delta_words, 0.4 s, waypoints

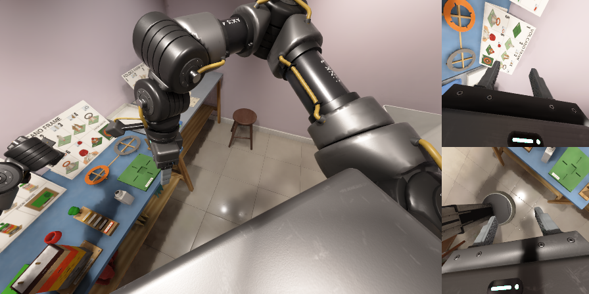R -165 355 204, -29 94 -16, -49 0 87, 74. L -663 436 330, -73 51 46, -56 -83 3, 59. Base. Head -25 52. Camera 837, 0 79 62, 100 0 0

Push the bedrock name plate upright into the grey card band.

R right 0 L left 16 down 72 near 32 tipaway 1 ccw 20 tipright 18 B500500500
